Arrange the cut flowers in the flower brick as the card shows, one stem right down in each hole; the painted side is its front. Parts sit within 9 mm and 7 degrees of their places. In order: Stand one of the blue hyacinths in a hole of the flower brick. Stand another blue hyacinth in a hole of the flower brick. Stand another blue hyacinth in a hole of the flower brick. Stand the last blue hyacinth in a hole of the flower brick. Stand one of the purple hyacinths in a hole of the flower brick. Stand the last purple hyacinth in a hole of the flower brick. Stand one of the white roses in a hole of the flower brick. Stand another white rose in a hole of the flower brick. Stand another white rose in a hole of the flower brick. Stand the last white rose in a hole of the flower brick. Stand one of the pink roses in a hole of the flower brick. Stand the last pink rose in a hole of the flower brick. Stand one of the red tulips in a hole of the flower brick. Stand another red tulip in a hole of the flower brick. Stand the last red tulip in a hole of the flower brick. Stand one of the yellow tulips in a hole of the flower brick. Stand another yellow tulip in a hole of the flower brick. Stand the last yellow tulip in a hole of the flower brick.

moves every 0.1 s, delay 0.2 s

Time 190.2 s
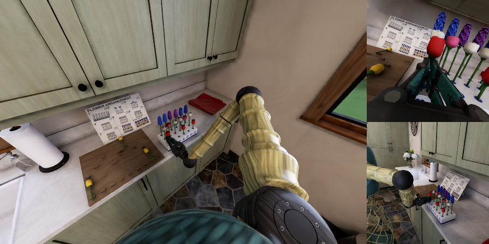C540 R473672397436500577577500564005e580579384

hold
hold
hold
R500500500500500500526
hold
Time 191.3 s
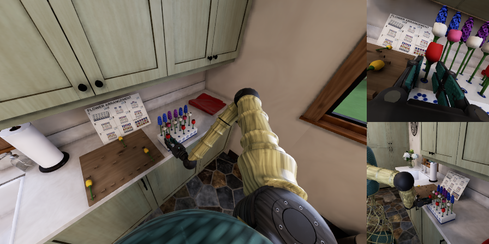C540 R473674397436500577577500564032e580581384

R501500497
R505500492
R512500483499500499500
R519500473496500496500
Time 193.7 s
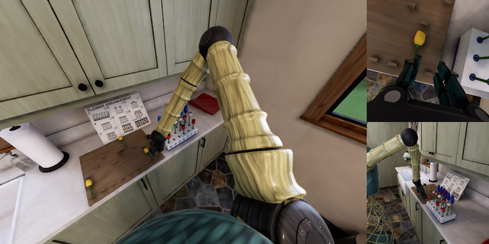C540 R450677377480595524577500564040e522518371

R487499499492500493500e462489481
R488500500493501494500
R489501500493501494500e501512508
R489502499491500493500e515523519
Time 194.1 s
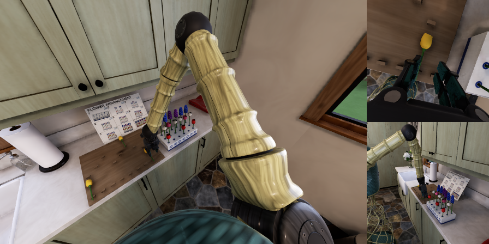C540 R445677377488598514577500564040e507513364

R488501499490500493500
R490501498492500494500
R494500498495500496500
R496499498
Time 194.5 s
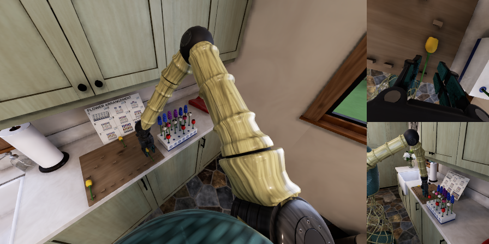C540 R439678376499600502577500564040e512523371

hold
hold
hold
hold
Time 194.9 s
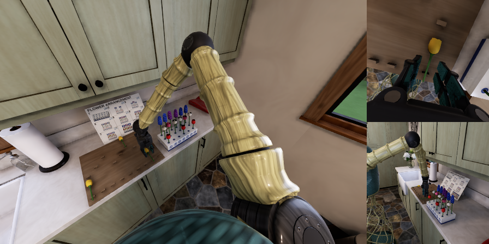C540 R439678376500600500577500564040e513525372

R501507500500500500482
R501514500
R501519501500499500500
R500519501
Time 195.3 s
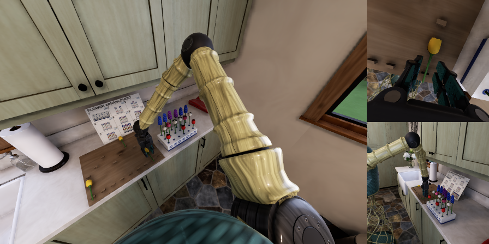C540 R439681376500600500577500564022e512527373

R501516500
R501511499
R500506499
hold
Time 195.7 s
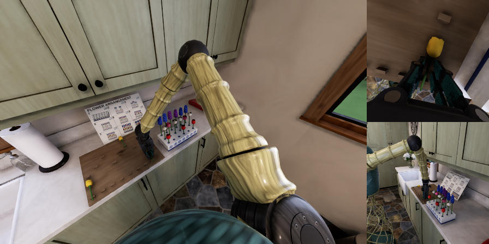C540 R439688376500600500576500564022e509531374

hold
R500499500500500500478
hold
hold
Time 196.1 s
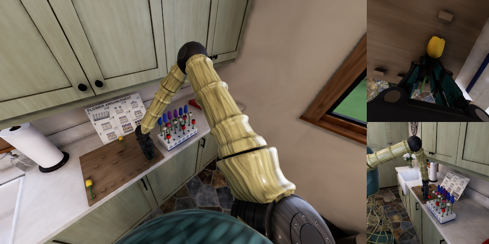C540 R439688376500600500576500564012e509532374

hold
hold
R500497499501500500500
R500493499502500501500
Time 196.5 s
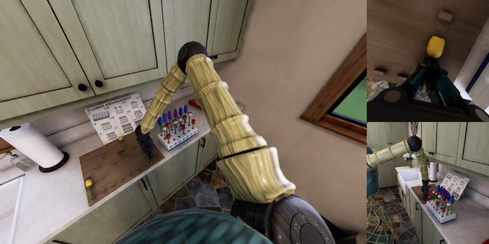C540 R439688376500600500576500564005e509532374

R500482499506500505500
R500473499511500509500
R501473498511500509500
R501479497509500507500e479465469
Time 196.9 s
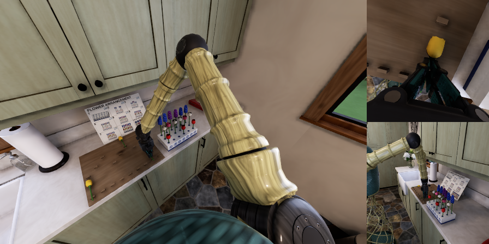C540 R439682376492599509577500564005e505520366

R501484499508500506500e490477479
R501490500505500504500e496487489
Re499495496
Re499500499
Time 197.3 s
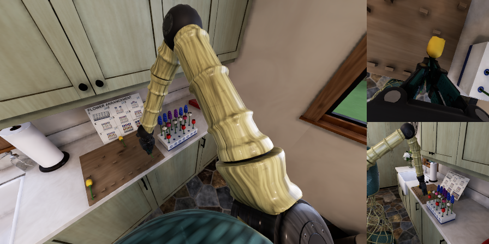C540 R440674376483596520576500565005e499508357

Re500500500
Re500500500
Re500500501
Re500500501
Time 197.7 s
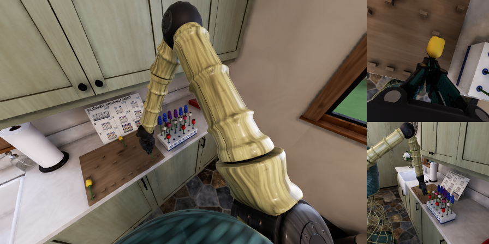C540 R440674376483597520576500564005e499508357

Re500500500
R502499499
R507497500502500502500
R514495501505500504500e531503515
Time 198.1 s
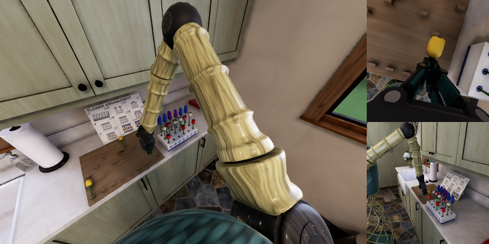C540 R440674376483597520576500564005e500508357

R522493502508500506500e549507523
R528491502509500508500e561510525
R533489501511500510500e565511522
R538488501513500511500e562510516
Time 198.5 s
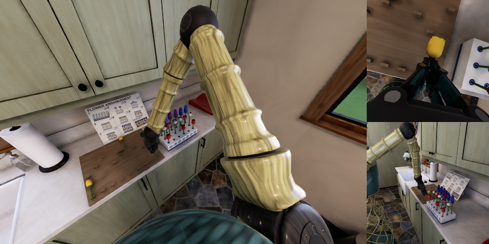C540 R449671376475592530576500564005e519511365

R540487502514500511500e556508511
R541487503514500511500e559512510
R541488505513500511500e570521511
R542490508513500511500e578529509
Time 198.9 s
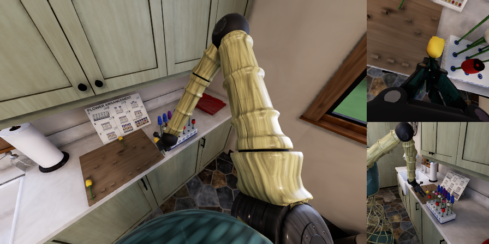C540 R466665378461579547576500565005e545515371

R543491512514501511500e581534504
R543493516514501511500e583536498
R543494519513500511500e583536490
R543495525513500510500e582536483
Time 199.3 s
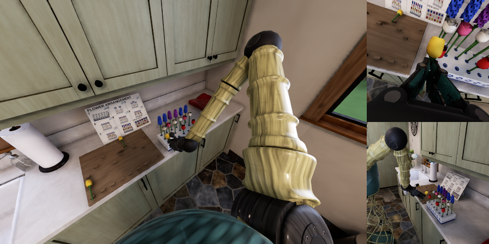C540 R484661382449561561577500564005e579528372

R543497532513500509500e577536477
R540499537511500509500e567534474
R536501540510500508500e557534474
R531501543510501507500e547534477
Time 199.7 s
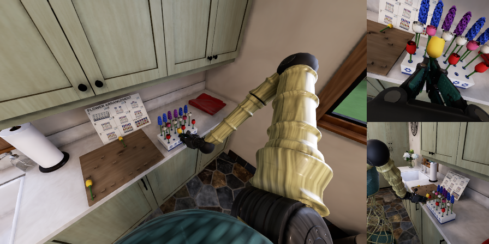C540 R501659396441541569576501565005e612543363

R526502545510501508500e539536481
R519502545511500509500e527540488
R514503543512500509500e515537496
R505504534511500509500e497528508
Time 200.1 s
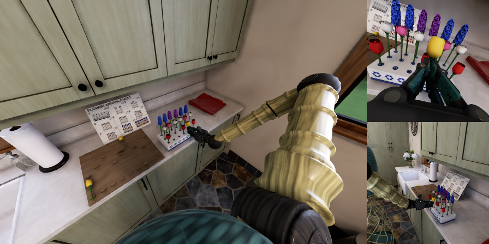C540 R513660415437522575577500564005e629558355

R496503525509501508500e485517516
R490502517508501506500
R489500510506500504500
R491500504503500502500
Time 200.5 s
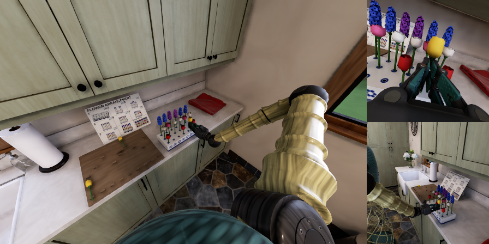C540 R513661427436504577577500564005e624567360

R495499501502500501500
hold
hold
R500503500
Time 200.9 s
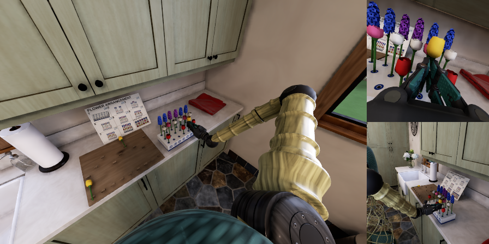C540 R511661429436500577577500564005e621568363

R499506500
R499509499
R499512499
R500516500
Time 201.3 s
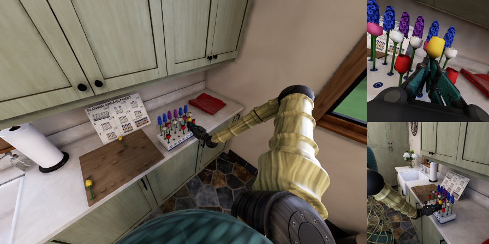C540 R511664429436500577577500564005e619569365

R500519500
R499519500
R499515500
R499507500
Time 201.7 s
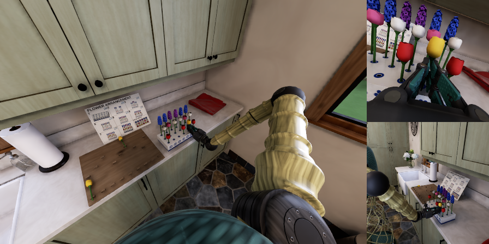C540 R511672429436500577577500564005e614572368

R499502500
hold
hold
R500499500500500500526
hold
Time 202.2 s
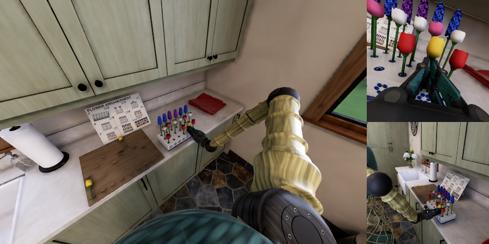C540 R511674429436500577577500564005e613573369

hold
R499500499
R502500496
R506499491
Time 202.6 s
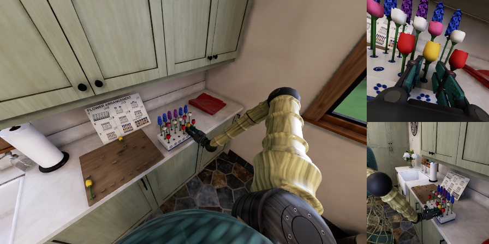C540 R511674429436500577577500564032e613573369

R510499479
R511499465499500499500
R504500455497500498500
R492500449496500497500
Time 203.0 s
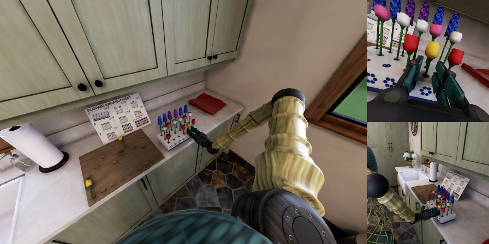C540 R515674420436501577577500564032e619573365

R480500450495500496503
R470500454493500494500
R463500457491499492500
R459499460491499492500e461489524
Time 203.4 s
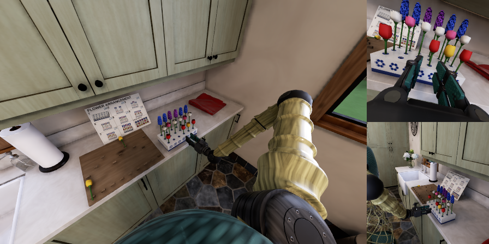C540 R508674399437512577577500563035e619573365

R457499464490500492504e452488527
R454500468489500491500e448486527
R452500474488500490500e442483525
R450500481487499489500e435476522
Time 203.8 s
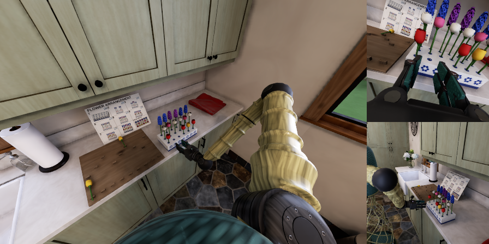C540 R490674383439531573577500564039e600568376

R448500489487499489500e434470518
R448500496487500489500e433469512
R449501502487500489500e438466507
R451500506487500489500e439464501
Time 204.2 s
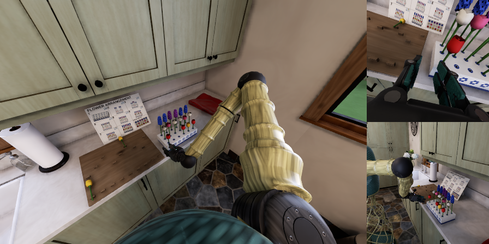C540 R468675378446553565577500564039e571557384

R452501510487500490500e440463497
R452501513487500490500e439464492
R452500516487500490500e439464488
R453500516488500489500e436464483
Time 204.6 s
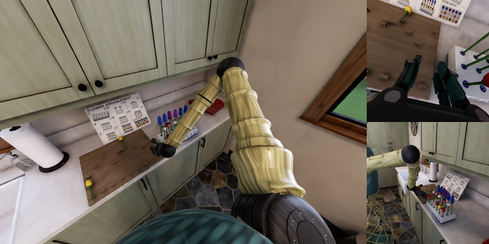C540 R446676382455572553577500564039e544542383

R456499516489500490500e435467479
R459499515489500491500e434469474
R463499513490501492500e432470469
R469499511492501494500
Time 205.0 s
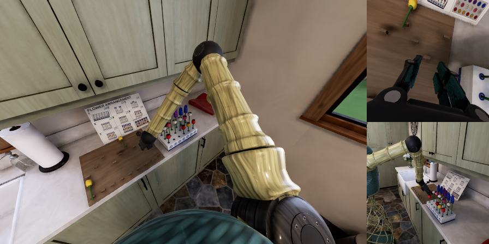C540 R427676389467586539577500564039e516528375

R474499509494500495500
R478499509494500495500e460492478
R477500509494500495500e483509497
R472501510493500494500e509530520
